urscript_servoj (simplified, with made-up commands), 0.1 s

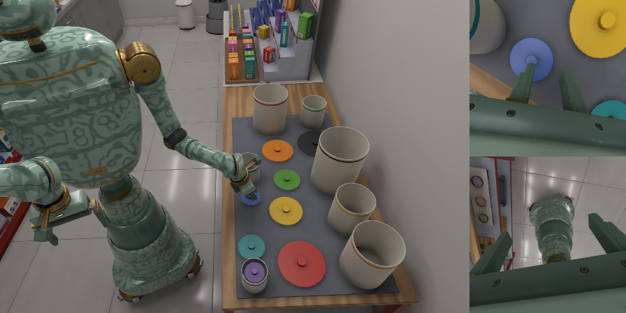R joints 104 19 -104 101 -108 94 -128, 409 -40 347, 0 0 -100, 0 -100 0, 110. L joints 2 5 28 101 25 -116 100, 313 485 83, -1 34 -94, 100 2 0, 36. Torso joints 489. Base. Camera 904 196 982, -64 25 -72, 40 92 -4
right: servoj([1.8210, 0.3238, -1.8119, 1.7626, -1.8861, 1.6342, -2.2351])
right: rq_move(0)
left: servoj([0.0374, 0.0901, 0.4823, 1.7569, 0.4373, -2.0180, 1.7424])
left: rq_move(171)
set_torso([0.489])
set_base([0.000, 0.000, 0.0000])

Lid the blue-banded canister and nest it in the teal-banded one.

right: servoj([1.8210, 0.3239, -1.8123, 1.7614, -1.8860, 1.6342, -2.2364])
left: servoj([-0.0095, 0.0875, 0.5209, 1.7142, 0.4033, -1.9355, 1.7860])
set_base([0.000, 0.000, -0.0001])
